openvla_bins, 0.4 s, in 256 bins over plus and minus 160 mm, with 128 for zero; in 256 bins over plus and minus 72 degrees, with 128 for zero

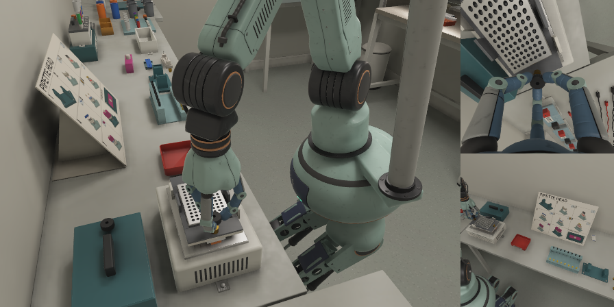R -29 111 603, 0 81 59, 77 38 -52, 20, tips 0 -18 147, 16 9 146, -16 9 146. Base. Camera 587, 0 -81 -59

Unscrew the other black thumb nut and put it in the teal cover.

102 123 104 127 122 124 9 128 128 128 128 128 128 128 128 128 128 128 128
